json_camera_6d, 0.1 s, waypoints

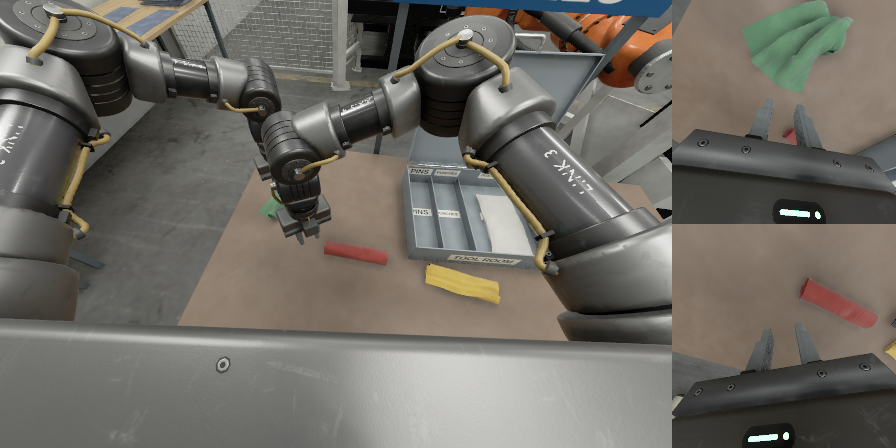R -70 32 588, 0 53 85, 90 -37 23, 31. L -150 -108 676, 0 53 85, 90 -37 23, 30. Base. Head 2 58. Camera 1494, 0 -53 -85
{"right": {"position": [-0.070, 0.032, 0.588], "rotation": [-0.433, -0.766, 0.475, 0.901, -0.367, 0.229], "gripper": 0.031}, "left": {"position": [-0.150, -0.108, 0.676], "rotation": [-0.439, -0.760, 0.479, 0.898, -0.372, 0.233], "gripper": 0.030}, "base": [0.000, 0.000, 0.000], "head": [0.036, 1.013]}

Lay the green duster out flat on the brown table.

{"right": {"position": [-0.069, 0.032, 0.589], "rotation": [-0.434, -0.766, 0.474, 0.901, -0.374, 0.219], "gripper": 0.031}, "left": {"position": [-0.149, -0.109, 0.676], "rotation": [-0.440, -0.761, 0.477, 0.898, -0.378, 0.225], "gripper": 0.030}, "base": [0.004, 0.000, 0.116], "head": [0.038, 1.013]}
